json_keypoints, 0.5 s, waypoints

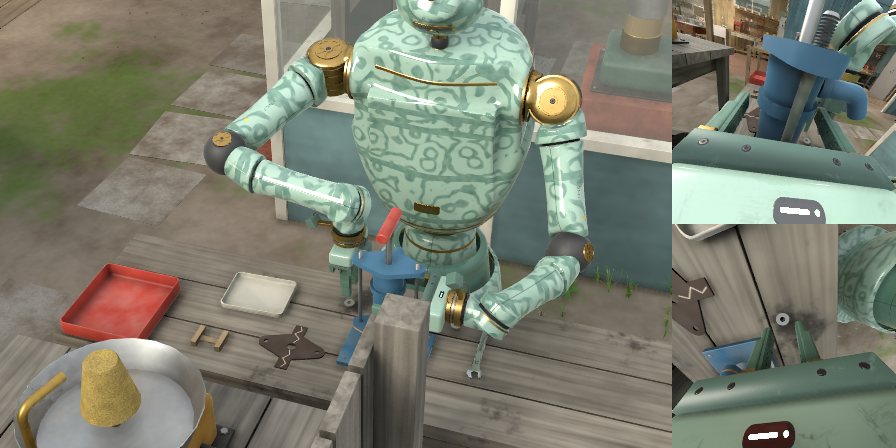R 426 -93 59, -1 1 -100, -100 0 1, 31. L 531 17 155, 1 -100 0, -100 -1 2, 92. Base. Camera 1803 386 1316, -75 -28 -60, -33 94 -2
{"right": {"points": [427.2, -94.0, 179.5, 451.4, -93.2, 59.2, 400.5, -93.3, 59.7]}, "left": {"points": [529.6, 136.8, 154.9, 474.6, 16.3, 156.2, 586.4, 17.2, 154.2]}, "base": [0.0, 0.0, 0.000]}

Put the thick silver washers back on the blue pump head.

{"right": {"points": [427.3, -93.7, 179.8, 451.5, -93.0, 59.5, 400.6, -93.1, 60.1]}, "left": {"points": [521.5, 246.4, 160.2, 486.7, 126.5, 149.9, 558.5, 127.3, 148.4]}}
